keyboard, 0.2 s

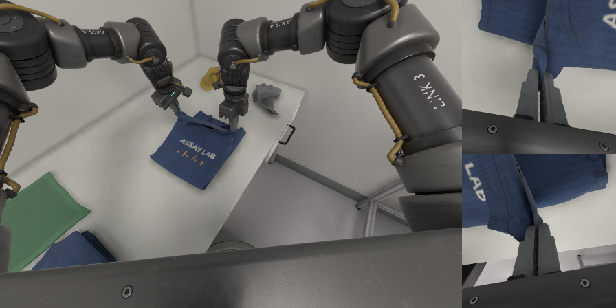R 9 457 440, -2 100 -8, 54 8 84, 2. L -223 460 545, -1 97 24, -54 20 -82, 5. Base. Head -5 55. Camera 1351, 0 82 57, 100 0 0

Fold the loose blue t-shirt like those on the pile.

R> a3 r14 s5 x2 L> a4 r16 s5 z2
